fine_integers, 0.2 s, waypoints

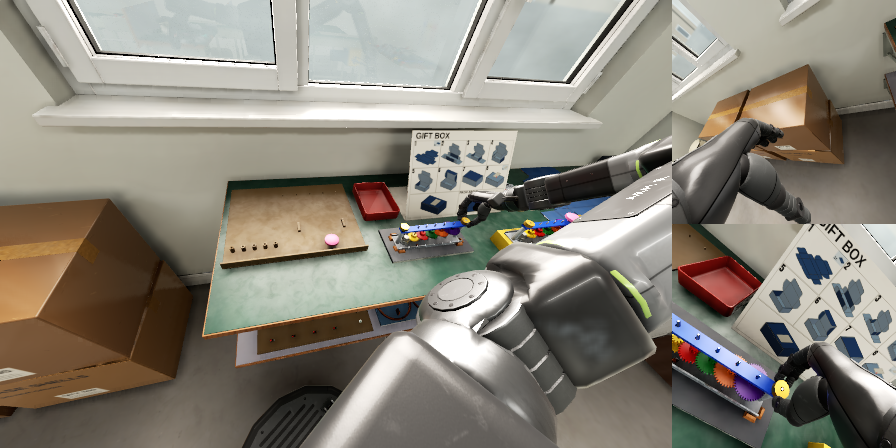R 136 -732 95, 0 0 -100, 84 -54 0, 17, tips 14 31 124, 24 63 126, 5 63 125, -10 40 57, -21 40 51. L 450 241 249, 0 0 -100, -100 0 0, 96, tips 15 12 123, 21 -106 124, 4 -106 125, -13 -107 122, -28 -104 102. Base. Head -46 41. Camera 120 -62 559, 42 -54 -73, -71 -70 10
13558,-73170,9506,-27491,-15118,-10,1659,1377,3127,12399,2371,6263,12564,541,6308,12484,-950,4042,5687,-2138,4027,5142,45017,24076,24853,-22211,22207,19,9600,1504,1199,12308,2111,-10566,12423,397,-10620,12530,-1255,-10691,12154,-2815,-10438,10221,0,0,0,-7977,7213

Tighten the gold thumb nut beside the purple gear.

13588,-73184,9564,-28062,-14047,59,169,2075,6227,11099,2071,4561,11964,541,4910,11885,-1004,4139,5647,-2139,4126,5102,45018,24083,24845,-22220,22218,14,9600,1504,1199,12309,2110,-10566,12423,397,-10620,12530,-1255,-10691,12154,-2815,-10438,10221,-2,0,-2,-7970,7207
